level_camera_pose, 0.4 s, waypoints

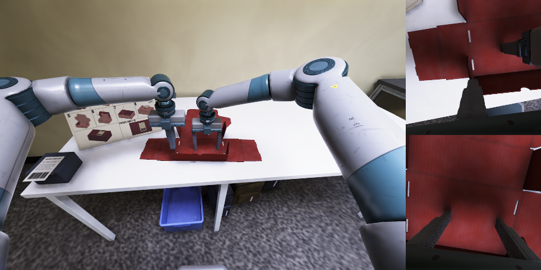R 19 531 522, 0 100 1, 100 0 1, 100. L -131 450 454, 0 100 0, 100 0 1, 0. Base. Head -1 41. Camera 546, 0 65 76, 100 0 0
R505633380500600501600500501100 L467612363500600500600500501000 B500500500 E500500

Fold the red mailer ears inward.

R505636380503600501600497501100 L467614358500600500600500501000
